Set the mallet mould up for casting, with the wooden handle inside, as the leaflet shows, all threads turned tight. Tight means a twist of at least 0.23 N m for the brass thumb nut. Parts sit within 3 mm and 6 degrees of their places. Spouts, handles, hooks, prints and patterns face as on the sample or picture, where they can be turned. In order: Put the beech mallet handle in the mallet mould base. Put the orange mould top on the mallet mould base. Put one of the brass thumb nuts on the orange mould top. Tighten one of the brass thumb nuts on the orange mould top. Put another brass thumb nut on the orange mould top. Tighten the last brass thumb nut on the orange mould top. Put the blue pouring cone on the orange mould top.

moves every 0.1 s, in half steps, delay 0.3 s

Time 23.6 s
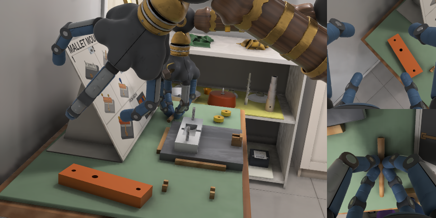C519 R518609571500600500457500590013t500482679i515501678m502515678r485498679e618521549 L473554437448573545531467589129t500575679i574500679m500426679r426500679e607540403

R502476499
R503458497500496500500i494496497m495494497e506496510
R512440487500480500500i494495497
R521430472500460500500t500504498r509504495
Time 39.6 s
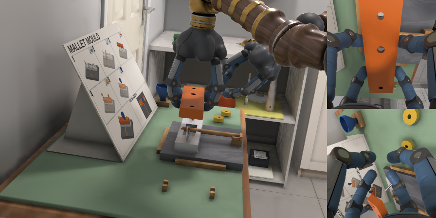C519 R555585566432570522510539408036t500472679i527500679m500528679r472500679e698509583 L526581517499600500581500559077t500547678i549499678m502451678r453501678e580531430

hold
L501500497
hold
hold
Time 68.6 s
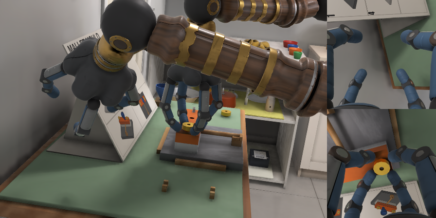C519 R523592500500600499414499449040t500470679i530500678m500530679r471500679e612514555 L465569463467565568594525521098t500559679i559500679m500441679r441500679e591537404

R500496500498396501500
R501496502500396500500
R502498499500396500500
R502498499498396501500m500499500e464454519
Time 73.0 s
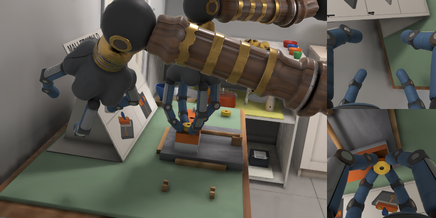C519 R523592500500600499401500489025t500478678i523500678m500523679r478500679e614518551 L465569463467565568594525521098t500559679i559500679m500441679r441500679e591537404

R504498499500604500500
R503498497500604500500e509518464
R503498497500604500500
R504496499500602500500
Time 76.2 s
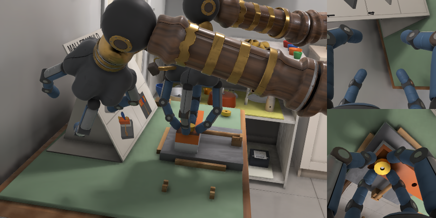C519 R522592499500600500509500600038t500472679i529499679m500529679r472499679e621528533 L465569463467565568594525521098t500559679i559500679m500441679r441500679e591537404

R503498503500396500500
R503498503500396500500m500499500e479478539
R503498501500396500500
R503498501498396501500
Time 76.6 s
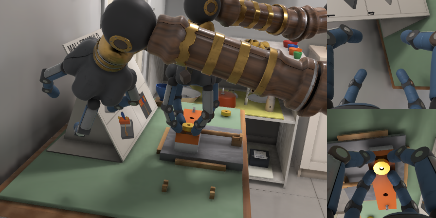C519 R522592499499600500435499576040t500470679i529499679m500530679r470499679e619525540 L465569463467565568594525521098t500559679i559500679m500441679r441500679e591537404

R503498501497396499500i501501500e474470543
R503498503500396500500
R501498504500396500500
R503498501500398500500e468460539
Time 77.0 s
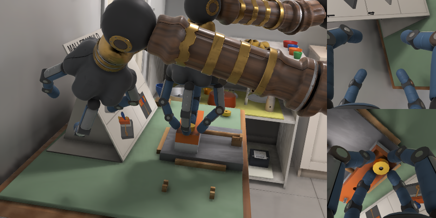C519 R523592499499600499400499505040t500470679i529500679m500530679r470499679e615520549 L465569463467565568594525521098t500559679i559500679m500441679r441500679e591537404

R503498501500398500500
R501498502497396499500
R501496502497396499500
R503496501500396500500e464454529
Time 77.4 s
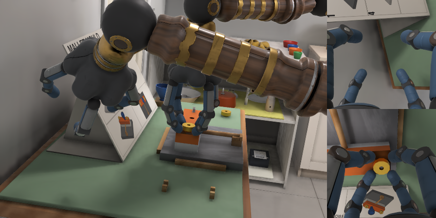C519 R523592500499600500427499432040t500470679i530500679m500530679r470499679e610512558 L465569463467565568594525521098t500559679i559500679m500441679r441500679e591537404

R502498499500396500500
R500498500498396501500
R502498499498396501500
R503496501500398500500e467454515
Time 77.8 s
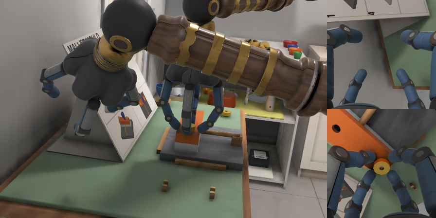C519 R523592500500600500489500401040t500470679i530500679m500530679r470499679e604505563 L465569463467565568594525521098t500559679i559500679m500441679r441500679e591537404

R503496501500400500500
R502498499498402501500
R502498499498402501500e471460507
R503498501500400500500
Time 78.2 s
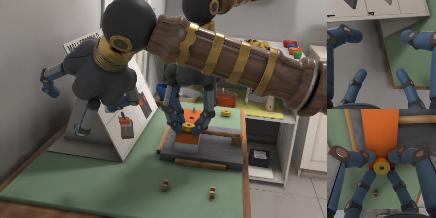C519 R522592500501600500564500423040t500470679i530500679m500530679r470499679e598495567 L465569463467565568594525521098t500559679i559500679m500441679r441500679e591537404

R503498501500400500500
R502498499498402501500
R502496499498402501500e476464499
R503498501500410500500
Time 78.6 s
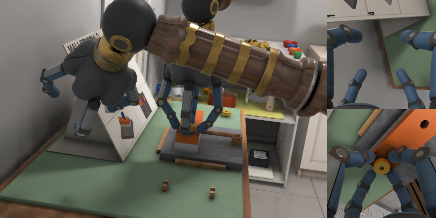C519 R522592500501600500600499499040t500470679i530500679m500530679r470499679e590484569 L465569463467565568594525521098t500559679i559500679m500441679r441500679e591537404

R503498501500428500500
R504498499498452501500
R503498501498478501500
hold
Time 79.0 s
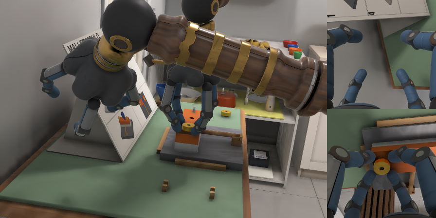C519 R522592499501600500579499561040t500470679i530500679m500530679r470499679e586477569 L465569463467565568594525521098t500559679i559500679m500441679r441500679e591537404

hold
hold
hold
hold
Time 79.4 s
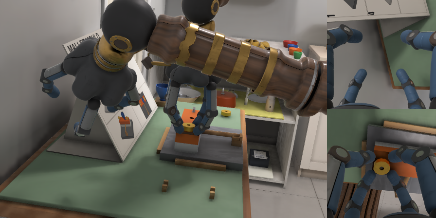C519 R522592499500600499573500568040t500470679i530500679m500530679r470499679e586477570 L465569463467565568594525521098t500559679i559500679m500441679r441500679e591537404

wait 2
R502500499500506500500t500504500i495500500m500495500r506501499
R502500499500516500500
R503498501500536500500t500504500i495500500m500495500r506500500e501508497
R503498503500556500500t500504500i495500500m500495500r505500500
R503498501500576500500t500504500i495500500m499500500r505500500
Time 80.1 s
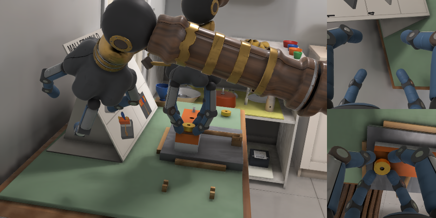C519 R522592499501600499577500564034t500473679i527500679m500527679r474500679e586478569 L465569463467565568594525521098t500559679i559500679m500441679r441500679e591537404

R503498501502592499500t500504500i495500500r500500499
R503500501502598499500t500505500i499500499
R504500500500600500500t500501499i496500498m500495498r506499498e521534494
R504500500500600500500t500504497i491500495m500489495r512499495
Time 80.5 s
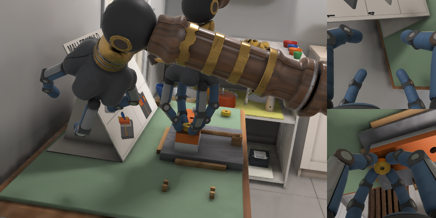C519 R522592499501600499599499513029t500477679i523500680m501526679r476501680e589483570 L465569463467565568594525521098t500559679i559500679m500441679r441500679e591537404

R504500500500598500500t500507495i485500493m500485493r516499493
R504500500502598499500t500509495i485500492
R503500501502600499500m499487494r515501493
R503498501500600500500e522536485
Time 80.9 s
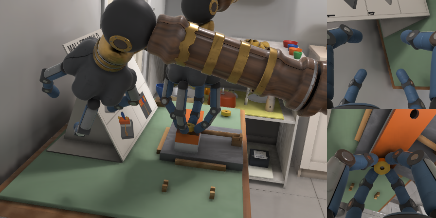C519 R522592500501600499580499441026t500478678i523500679m501524678r478500679e595491569 L465569463467565568594525521098t500559679i559500679m500441679r441500679e591537404

R504498500500602500500t500508496
R504500499500604500500
R504500499500604500500
R504498499502604499500e523538471
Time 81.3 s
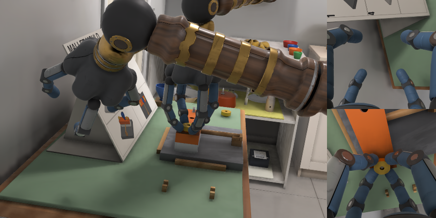C519 R522592500500600499515499401025t500479678i522500679m500523679r478500679e601500565 L465569463467565568594525521098t500559679i559500679m500441679r441500679e591537404

R504500499502604499500
R504500499500604500500
R504498499500604500500e523534465
R504498499500604500500
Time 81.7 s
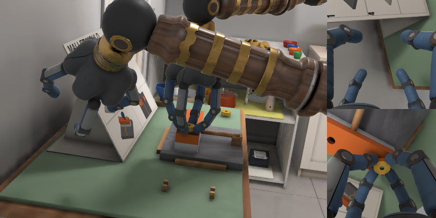C519 R523592500500600499447499415025t500478678i522500679m500523679r478500679e607508561 L465569463467565568594525521098t500559679i559500679m500441679r441500679e591537404

R501500497500604500500
R501500497500604500500e516528459
R501498497500604500500
R501498497500604500500
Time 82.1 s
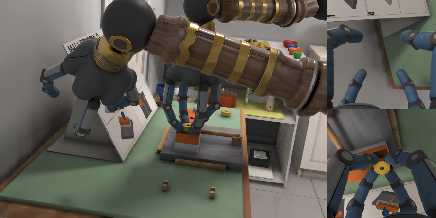C519 R523592500500600499401500489025t500478678i522500679m500523678r478500679e615518551 L465569463467565568594525521098t500559679i559500679m500441679r441500679e591537404

R501500497500604500500e511518463
R501500497500604500500
R502498499500604500500
R502498499500604500500e507512469
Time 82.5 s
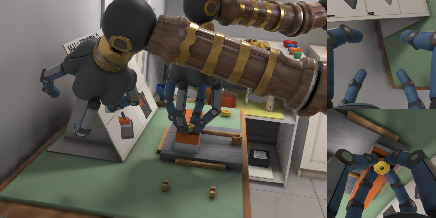C519 R523592499500600499424500565025t500478678i522500679m500523678r478500679e618524542 L465569463467565568594525521098t500559679i559500679m500441679r441500679e591537404

R501500497501602502500
R502500499501602502500
R502498499500600500500i486499493m501488494
R500500500500600500500e498504479
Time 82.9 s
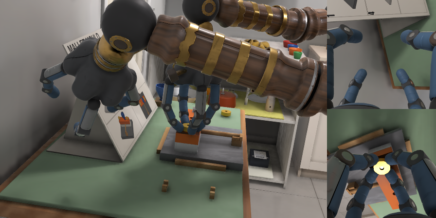C519 R523592499500600499484501599025t500478678i522500679m500523678r478500679e620526536 L465569463467565568594525521098t500559679i559500679m500441679r441500679e591537404

R500500500500600500500
R502498499501590502500
R502498499503570501500
R502500499502548499500
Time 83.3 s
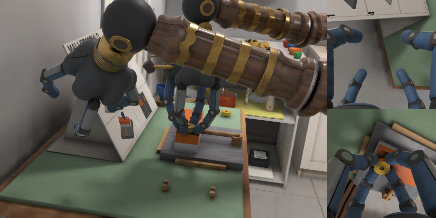C519 R522592499501600499558500581025t500479678i522500679m501523679r478500679e622528530 L465569463467565568594525521098t500559679i559500679m500441679r441500679e591537404

R503500501500522500500
hold
Rm498488494r514500493
hold
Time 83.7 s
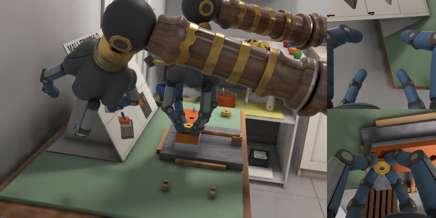C519 R522592499501600500589499545025t500478678i523499679m501523678r478500679e623530526 L465569463467565568594525521098t500559679i559500679m500441679r441500679e591537404

R503498501500496500500t500505497i492500496m499493497r508500496
R500498500500490500500t500501500i499500500m501499500r501500500
R500500500501478502500t500499500i501500500m501501500r499501500
R503500501499456503500t500498500i502499500m501501500r499501500e493494516
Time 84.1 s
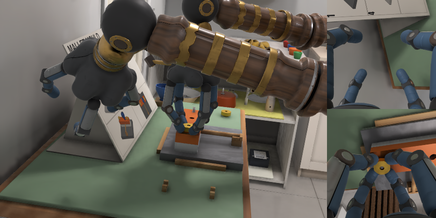C519 R522592499501600500589500545025t500478678i523499679m500523678r478500679e623530526 L465569463467565568594525521098t500559679i559500679m500441679r441500679e591537404

R503500501498434501500t500498499i502499499m501502499r498500499
R501500502500416500500t500497500i502499500r497500500
R503498501501404502500t500495501i505500500m500505500r493500500
R503498501498400501500t500495501i506500500m500506500r492501500e490492530
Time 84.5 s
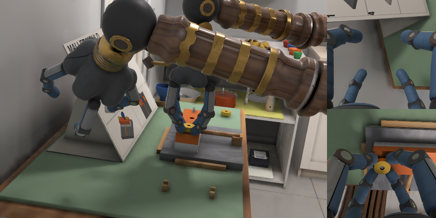C519 R522592499500600500570500572030t500476678i525500679m501525679r476500679e623529528 L465569463467565568594525521098t500559679i559500679m500441679r441500679e591537404

R503498501498402501500i504500500m500504500r493501500
R503498503500400500500m499501500r497501500
R504498500500398500500r501500500e486484534
R503498501498396501500
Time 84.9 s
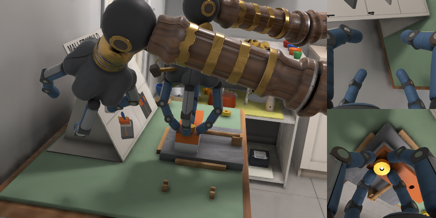C519 R522593499500600500502500600040t500471679i530500679m501531679r469500679e621528533 L465569463467565568594525521098t500559679i559500679m500441679r441500679e591537404

R503498501498396501500m500499500e483480539
R503498501500398500500
R503498503500398500500
R503498501498398501500e478472541
